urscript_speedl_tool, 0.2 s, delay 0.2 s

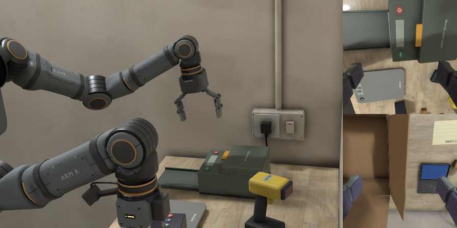R -83 505 662, 0 100 0, 33 0 95, 106. L 54 504 1359, 14 99 -4, 94 -14 -32, 106. Camera 736, -3 33 94, 100 8 0

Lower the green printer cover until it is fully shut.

speedl(in_tool([-0.002, 0.001, 0.001, 0.00, 0.00, 0.00]), a=5) # right
rq_move(0) # right
speedl(in_tool([0.000, 0.001, 0.001, 0.00, 0.00, 0.00]), a=5) # left
rq_move(0) # left
